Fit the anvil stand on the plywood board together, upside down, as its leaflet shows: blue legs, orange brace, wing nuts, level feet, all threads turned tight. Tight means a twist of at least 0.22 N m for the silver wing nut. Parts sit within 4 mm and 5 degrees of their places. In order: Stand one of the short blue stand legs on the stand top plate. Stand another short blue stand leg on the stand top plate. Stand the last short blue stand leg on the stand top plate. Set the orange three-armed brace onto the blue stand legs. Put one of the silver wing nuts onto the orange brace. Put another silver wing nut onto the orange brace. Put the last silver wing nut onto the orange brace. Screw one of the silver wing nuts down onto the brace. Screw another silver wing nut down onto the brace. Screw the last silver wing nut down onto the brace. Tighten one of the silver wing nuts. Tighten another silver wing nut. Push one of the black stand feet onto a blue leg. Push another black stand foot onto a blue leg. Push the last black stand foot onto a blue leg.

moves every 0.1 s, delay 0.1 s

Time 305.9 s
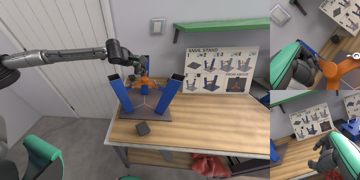C540 R615558257436557552556488582018t515524624i515570625m506544574r490540566l479539559e586595176 L505566358517596522444528422000t521456580i517452625m506457575r490460567l477461560e402522300 E521532

L496500522i498498501
L496500522i498493503
L495500518i497487505
Li497486506
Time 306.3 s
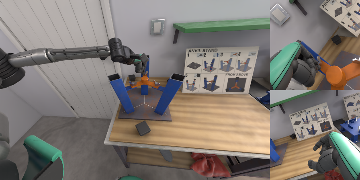C540 R615558257436557552556488582018t515524624i515570625m506544574r490540566l479539559e586595176 L506567362516596522444527422000t521457581i520466618m506457575r490460567l477461560e405522302 E521532

Li495480507
L493499514
Li495479507
L494499512i494478507
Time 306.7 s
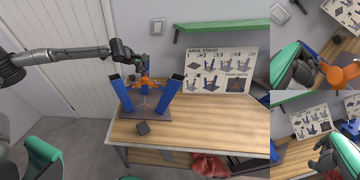C540 R615558257437557552556488582018t515524624i515570625m506544574r490540566l479539559e586595177 L506567362516596522444527422000t521458581i520465619m506457575r490460567l477461560e405522302 E521532

L496499508i494476508
L498497504i494475507
L501493500i494475507
L504484495500501500500i494475507
